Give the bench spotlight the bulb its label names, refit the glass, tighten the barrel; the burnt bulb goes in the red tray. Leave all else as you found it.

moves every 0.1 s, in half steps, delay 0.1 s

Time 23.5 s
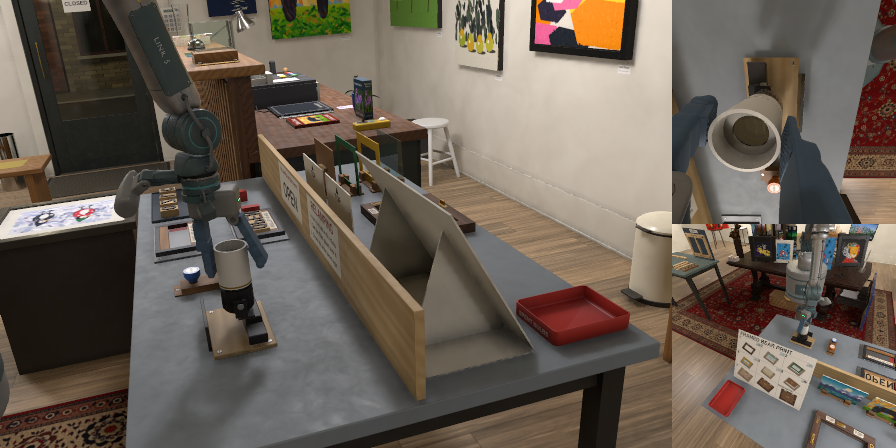C521 R437607487500600499401501511076e406456463

R517502527503622501500
R523500521503620501500
R528500517503620501500
R530500509500622500500
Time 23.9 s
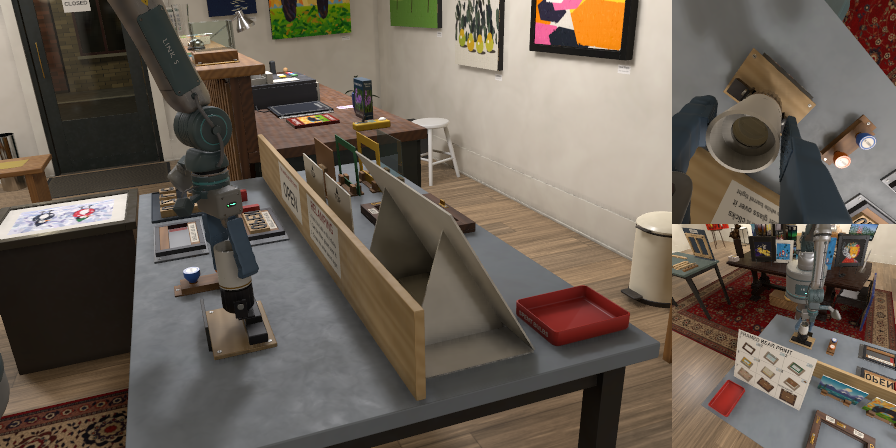C521 R440607493500600500443500582076e407458465

R531500503500622500500
R534500495502622499500
R533502489502620499500
R529502482502620499500
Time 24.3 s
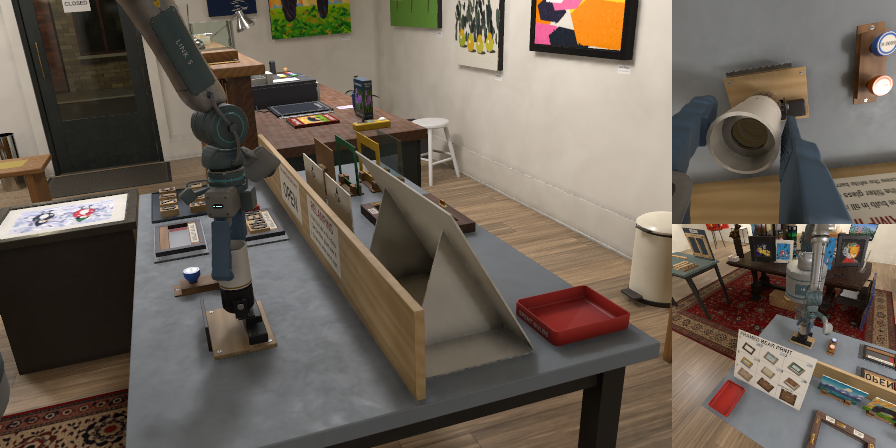C521 R447607494499600500525500597076e409461464

R523502476500620500500
R519500472499616498500
R512500473499606498500
R504500477499580498500
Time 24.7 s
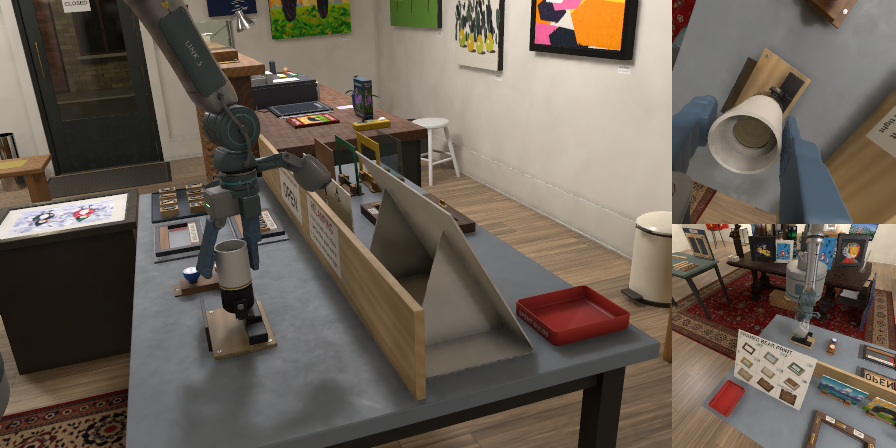C521 R452607490499600500589500546076e412461461

R496502484500548500500
R493502492500520500469
R494500497500506500500
R497500499
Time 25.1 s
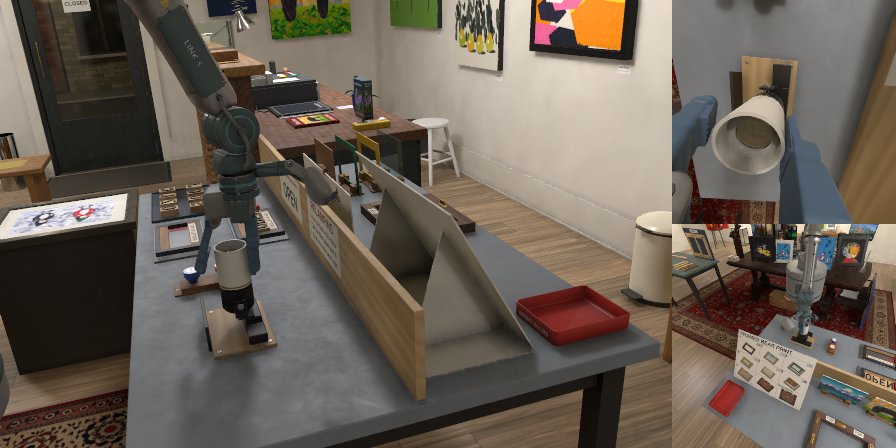C521 R452607487500600501600500507076e413461459

hold
hold
hold
R497500504500484500500
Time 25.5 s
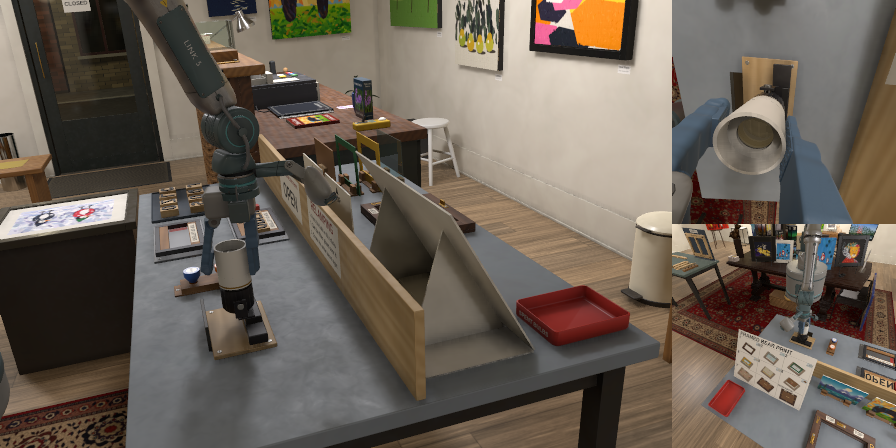C521 R452607487500600500600500507064e413461459

R496500509499458498500
R494500517499426498500
R489500522499402498500
R483500523499388498500
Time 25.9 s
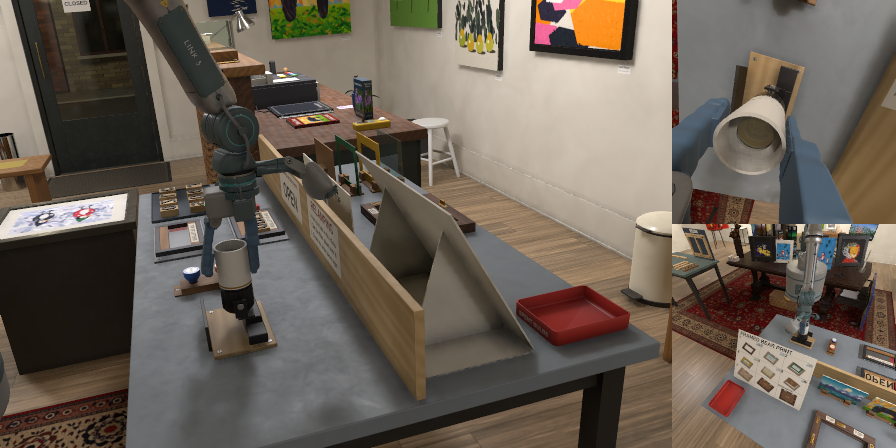C521 R451607488500600500594500534064e412461461

R478500521500384500500
R473500517500384500500
R470500512500384500500
R469498506500384500500
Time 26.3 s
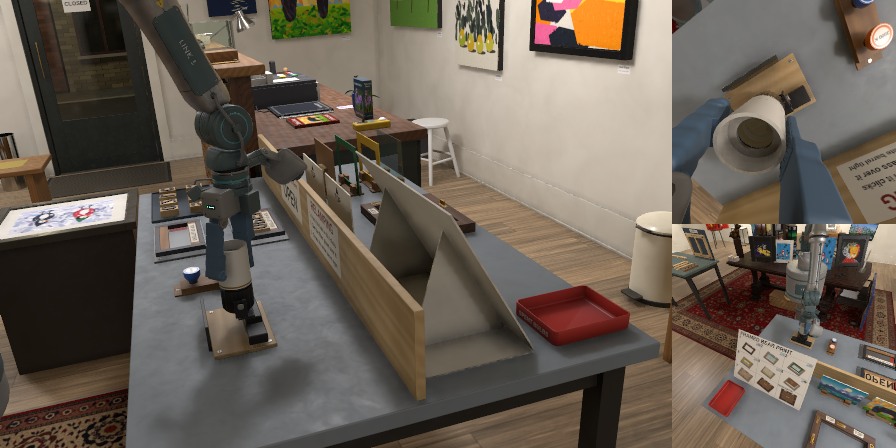C521 R448607492500600500541500591064e410461463

R468498500500382500500
R469498494500382500500
R471498489500384500500
R474498482498384501500
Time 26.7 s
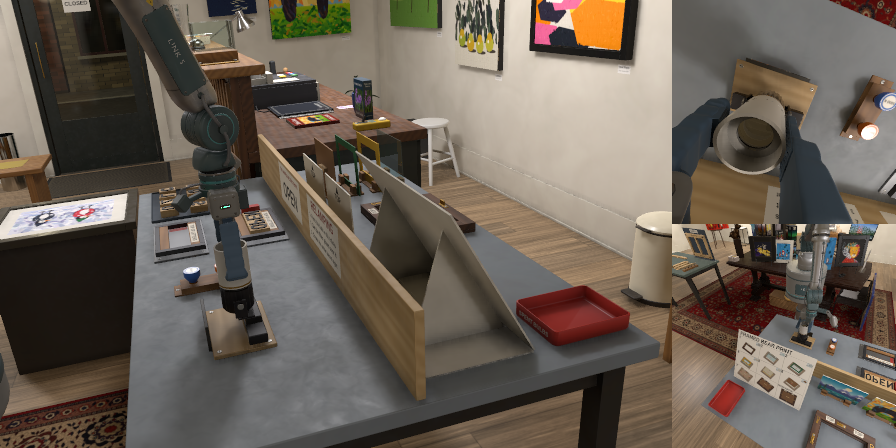C521 R442607492500600500460500592064e408459464

R479498478497382499500
R484498475497382499500
R489498472497384499500
R495498471496384497500
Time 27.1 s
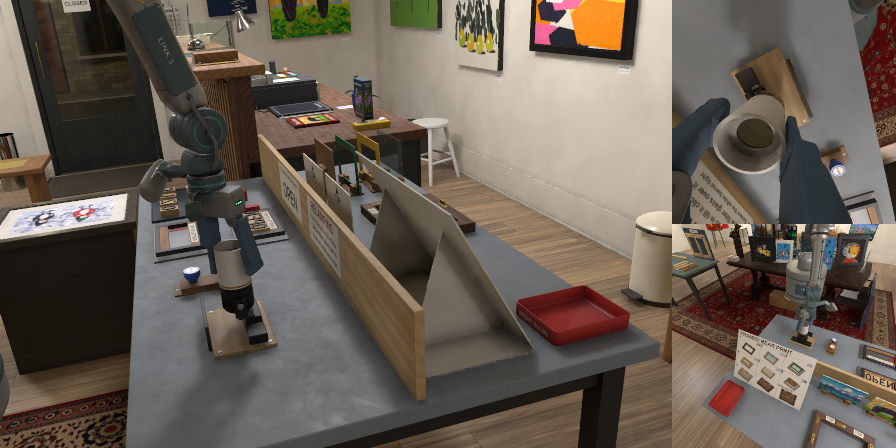C521 R438607488499600501406499533064e407457463

R501496470496382497500
R507496471497382495500
R513496474497382495500
R518494479499382494500
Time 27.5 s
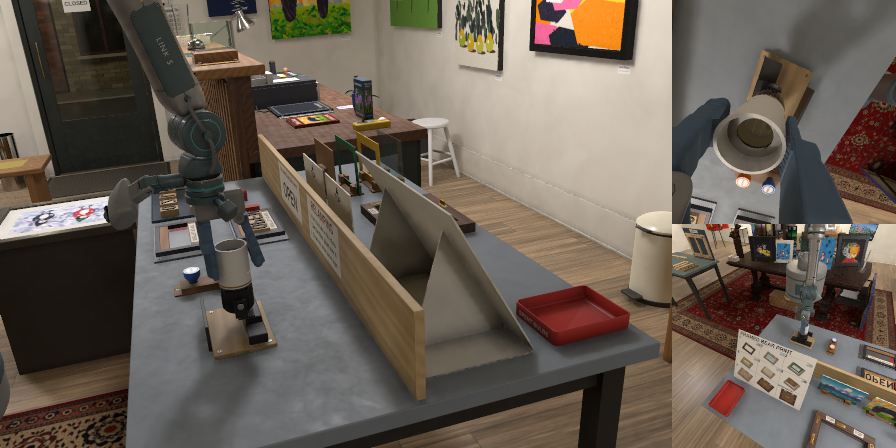C521 R438607483498600501412499453064e409456460

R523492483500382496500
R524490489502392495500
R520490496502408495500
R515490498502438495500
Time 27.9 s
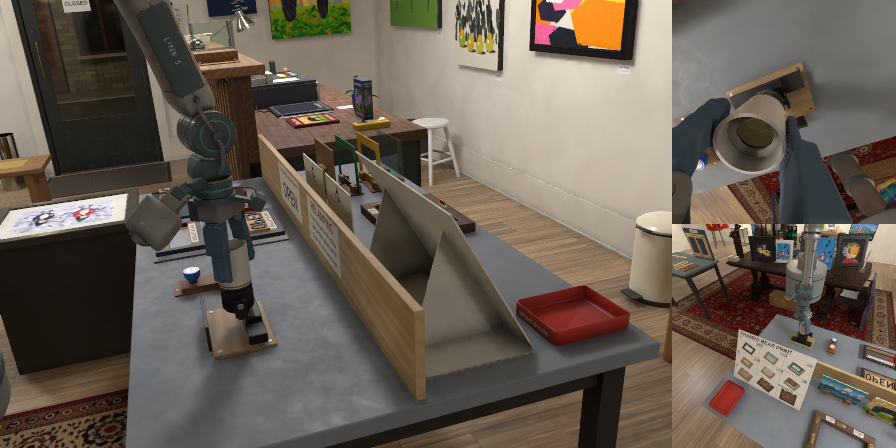C521 R443607479498600499472499404064e411456457

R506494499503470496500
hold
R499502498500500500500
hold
